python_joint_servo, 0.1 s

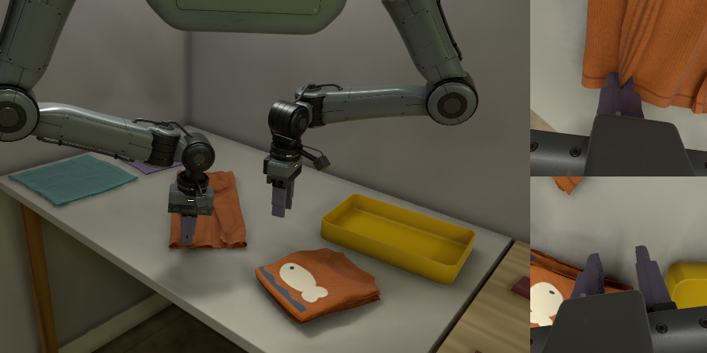R joints -12 39 -57 124 -61 -80 70, 83 -129 99, 0 -1 -100, 82 -58 0, 35. L joints -6 31 -73 107 -11 -81 81, 100 84 24, 0 10 -100, -9 -99 -10, 3. Torso joints 615. Base. Camera -877 160 612, 89 -23 -40, -22 -97 6
right.servo_j([-0.214, 0.678, -0.990, 2.164, -1.056, -1.388, 1.214])
right.gripper.move(0.035)
left.servo_j([-0.098, 0.538, -1.267, 1.861, -0.192, -1.407, 1.406])
left.gripper.move(0.003)
torso.move(0.615)
base.move(0.000, 0.000, 0.000)

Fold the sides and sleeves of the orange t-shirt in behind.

right.servo_j([-0.213, 0.679, -0.991, 2.164, -1.056, -1.388, 1.214])
left.servo_j([-0.058, 0.490, -1.322, 1.831, -0.169, -1.505, 1.424])
left.gripper.move(0.001)
